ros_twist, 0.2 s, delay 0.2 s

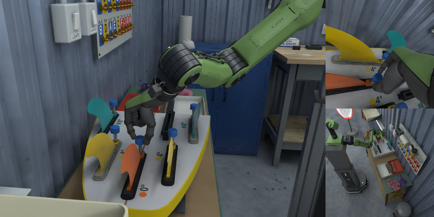R 458 -541 158, 0 -1 -100, -25 -97 1, 16, tips 15 26 124, 15 68 125, 6 45 69, -10 42 62. Base. Camera 1021 -231 485, -85 -38 -36, -41 91 1

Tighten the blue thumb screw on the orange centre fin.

twist: {linear: {x: 0.000, y: 0.000, z: 0.000}, angular: {x: 0.00, y: 0.00, z: 0.00}}
gripper: {position: 0.006}
thumb: {thumb_x: -0.031, thumb_y: 0.028, thumb_z: 0.001}
index: {index_x: 0.032, index_y: -0.027, index_z: 0.001}
middle: {middle_x: 0.000, middle_y: 0.000, middle_z: 0.000}
ring: {ring_x: 0.000, ring_y: 0.000, ring_z: 0.000}
cmd_vel: {linear: {x: 0.000, y: 0.000}, angular: {z: 0.00}}
